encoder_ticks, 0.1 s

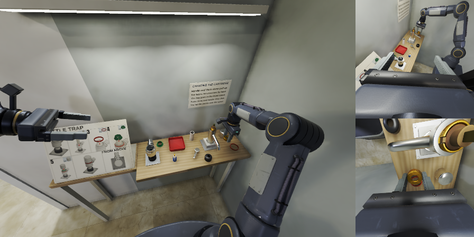R joints 23 33 6 73 -23 69 -101, 517 -418 115, -1 1 -100, 100 0 -1, 39. L joints 5 -1 -15 85 46 95 94, 398 236 425, 24 -87 -43, -94 -32 12, 110. Torso joints 458. Base. Camera 57 -15 684, 77 -14 -62, -17 -98 0
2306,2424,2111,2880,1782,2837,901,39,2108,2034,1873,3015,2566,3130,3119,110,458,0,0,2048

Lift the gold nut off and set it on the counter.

2321,2449,2082,2920,1789,2758,992,1,2108,2034,1873,3016,2566,3130,3119,110,458,0,0,2048
